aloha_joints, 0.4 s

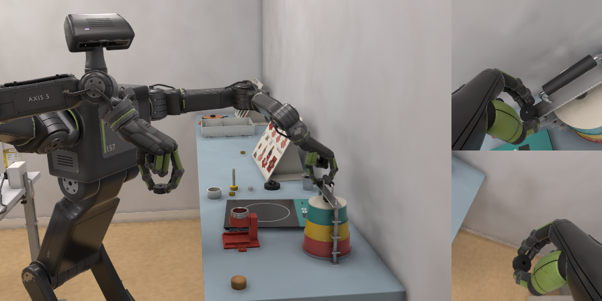R joints 137 67 -121 106 99 -61 17, 488 -300 351, 1 0 -100, 94 35 1, 21, tips 16 28 124, 24 63 126, 6 64 126, -11 43 56, -22 42 51. L joints 93 49 -97 90 -125 79 -98, 594 320 191, 0 1 -100, -81 -58 0, 21, tips 17 -30 124, 23 -65 125, 6 -67 125, -9 -40 63, -21 -40 56. Torso joints 465. Base. Camera 1086 -1016 664, -51 82 -26, 85 52 -3
[1.617, 0.850, -1.690, 1.564, -2.188, 1.371, -1.715, 0.22, 0.017, -0.030, 0.124, 0.023, -0.065, 0.125, 0.006, -0.067, 0.125, -0.009, -0.040, 0.063, -0.021, -0.040, 0.056, 2.396, 1.164, -2.117, 1.851, 1.730, -1.073, 0.298, 0.22, 0.016, 0.028, 0.124, 0.024, 0.063, 0.126, 0.006, 0.064, 0.126, -0.011, 0.043, 0.056, -0.022, 0.042, 0.051, 0.465, 0.000, 0.000, 0.000]

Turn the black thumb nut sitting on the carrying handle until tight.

[1.595, 1.001, -1.655, 1.564, -1.949, 0.972, -2.482, 0.24, 0.017, -0.028, 0.124, 0.023, -0.066, 0.125, 0.007, -0.069, 0.125, -0.009, -0.040, 0.062, -0.021, -0.039, 0.056, 2.393, 1.160, -2.118, 1.846, 1.731, -1.071, 0.296, 0.06, 0.019, 0.053, 0.115, 0.022, 0.050, 0.121, 0.006, 0.053, 0.121, -0.010, 0.042, 0.056, -0.022, 0.041, 0.051, 0.465, 0.000, 0.000, 0.001]
